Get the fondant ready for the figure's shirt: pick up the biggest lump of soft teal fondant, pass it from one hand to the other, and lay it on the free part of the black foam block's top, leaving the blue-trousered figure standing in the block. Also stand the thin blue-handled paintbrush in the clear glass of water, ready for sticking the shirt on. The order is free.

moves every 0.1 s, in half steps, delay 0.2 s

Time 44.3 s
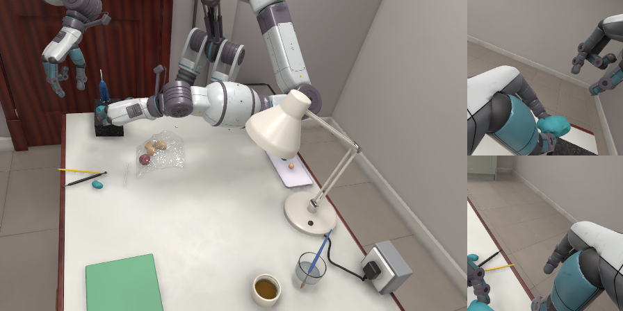C541 R400652478518597483440497420026t521526653i522590655m509555592e325587588 L429672478446563556571499570007t521461653i523421655m509445581e585655504

R492494500 L486522557503516505500
R498498499 L493532535503510505500
L498536517503506503500
L500534506
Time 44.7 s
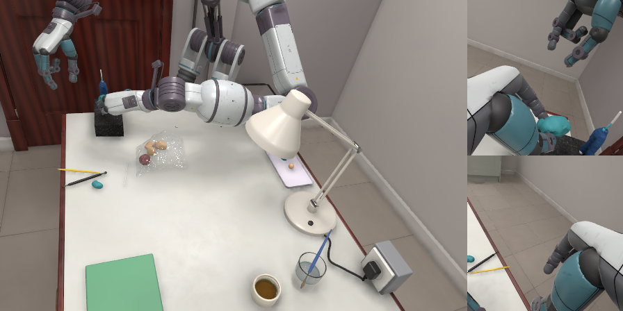C541 R396649480519597483442497418026t521526653i522590655m509555592e323584595 L426675492452561563579500561007t521461653i523421655m509445581e583658505

L500524500
L500514500
hold
hold
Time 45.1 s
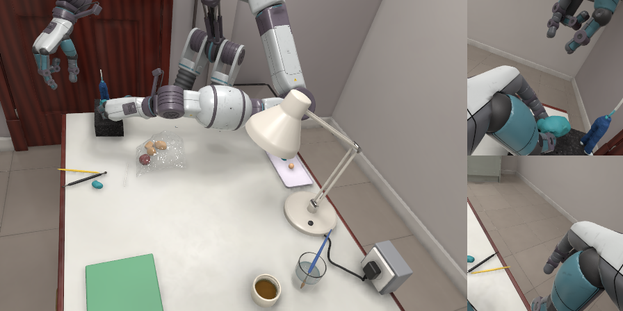C541 R396649480519597483442497418026t521526653i522590655m509555592e323584595 L426681494452560564580500560007t521461653i523421655m509445581e582661507

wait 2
L500504500
L502508499
L502512501
L504512501
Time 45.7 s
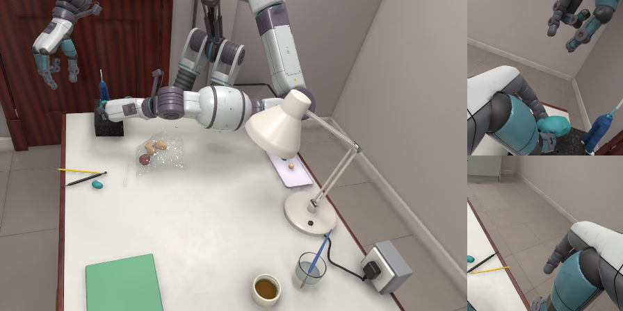C541 R396649480519597483442497418026t521526653i522590655m509555592e323584595 L426682494452560564580500560007t521461653i523421655m509445581e582661508

L502512501
L502512499
L502510499
L502508499
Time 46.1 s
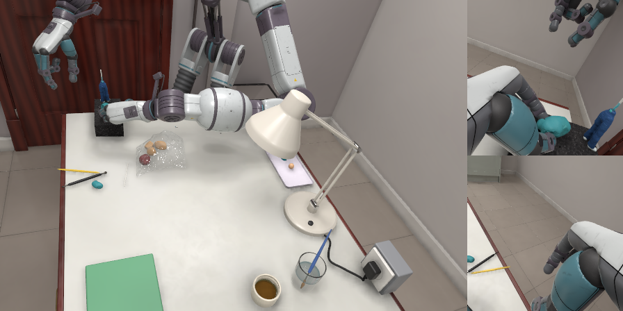C541 R396649480519597483442497418026t521526653i522590655m509555592e323584595 L426684494452560564580500560007t521461653i523421655m509445581e583661509

L500506500
L500506500
L500506500t500495499i500505499
L500500500t500497500i501503499m500500501
